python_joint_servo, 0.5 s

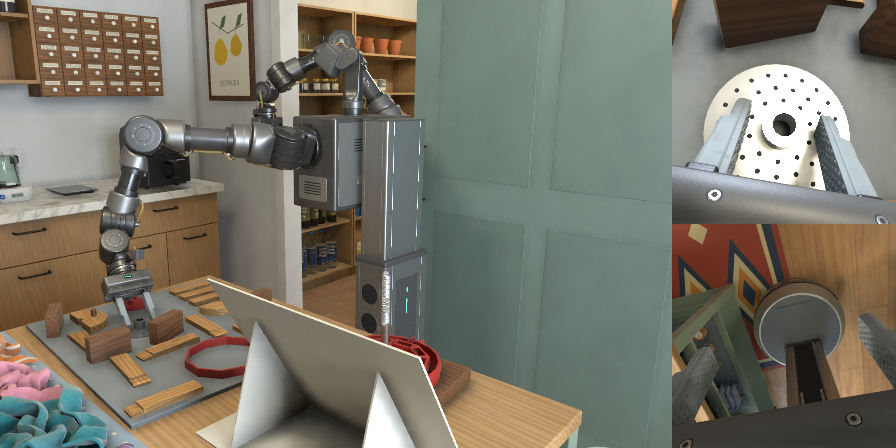R joints 149 -7 -132 99 -30 51 -159, 456 -14 353, 0 0 -100, 0 -100 0, 110. L joints -69 121 -25 90 -39 23 -83, 80 714 32, -70 10 -71, 14 99 0, 51. Torso joints 737. Base. Camera -1149 1332 563, 67 -71 -22, -73 -69 0
right.servo_j([2.606, -0.122, -2.303, 1.730, -0.529, 0.890, -2.769])
right.gripper.move(0.110)
left.servo_j([-1.200, 2.116, -0.432, 1.563, -0.678, 0.408, -1.452])
left.gripper.move(0.051)
torso.move(0.737)
base.move(0.000, 0.000, 0.000)

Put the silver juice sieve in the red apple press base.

right.servo_j([2.605, -0.123, -2.303, 1.731, -0.529, 0.889, -2.769])
left.servo_j([-1.200, 2.113, -0.428, 1.564, -0.683, 0.403, -1.451])
left.gripper.move(0.011)
